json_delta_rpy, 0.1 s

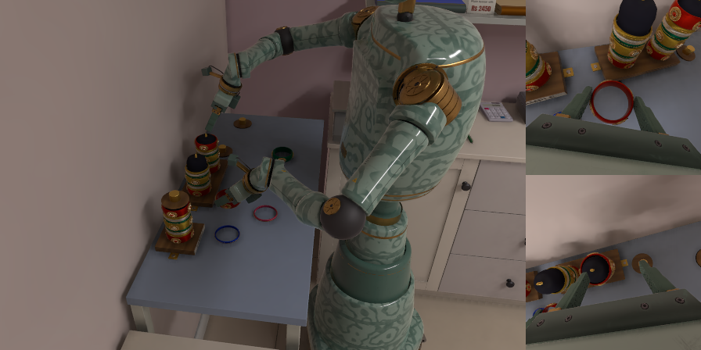R 524 -199 178, 42 -10 -90, -25 -97 0, 89. L 483 52 64, 54 -48 -69, -66 -75 -1, 74. Base. Camera 452 1112 896, -5 -81 -58, -100 7 0

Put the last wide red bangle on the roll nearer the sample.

{"right": {"position": {"x": -7.2, "y": -18.6, "z": -3.8}, "rotation": {"roll": 1.0, "pitch": 2.9, "yaw": -2.5}}, "left": {"position": {"x": 3.9, "y": -3.9, "z": 14.2}, "grip": 0.60}}
